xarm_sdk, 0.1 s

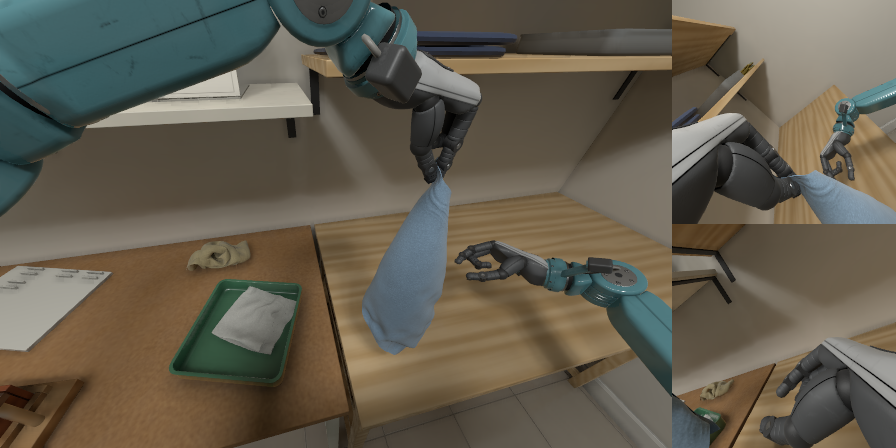R 438 -365 176, 7 95 -31, 100 -7 2, 15, tips 15 26 124, 16 67 125, 6 43 74. L 411 -197 429, 6 -25 -97, -22 94 -26, 0, tips 14 -40 124, 17 -48 125, 6 -45 62. Base. Head -12 38. Camera 178 -18 552, 77 -16 -62, -21 -98 0
right.set_servo_cartesian([438.3, -364.5, 175.7, 177.1, -72.0, 88.9])
right.set_gripper_position(130)
right.move_thumb(15.1, 25.7, 124.1)
right.move_index(15.6, 67.3, 125.0)
right.move_middle(6.3, 43.5, 74.2)
left.set_servo_cartesian([410.6, -197.4, 429.3, -165.0, 0.3, -166.9])
left.set_gripper_position(0)
left.move_thumb(13.6, -40.3, 124.2)
left.move_index(17.3, -48.5, 124.8)
left.move_middle(6.2, -45.1, 62.5)
base.move(0.0, 0.0, 0.0)
head.move(-12.0, 38.1)

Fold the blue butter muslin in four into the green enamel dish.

right.move_thumb(15.3, 25.4, 124.2)
right.move_index(15.5, 67.7, 125.0)
right.move_middle(6.3, 43.4, 74.3)
left.set_servo_cartesian([407.8, -198.0, 429.2, -165.2, -0.2, -173.4])
left.set_gripper_position(2)
left.move_thumb(18.6, -71.3, 110.2)
left.move_index(23.4, -20.7, 108.9)
left.move_middle(6.2, -44.8, 63.1)
base.move(0.0, -0.2, 0.0)
head.move(-12.1, 38.1)
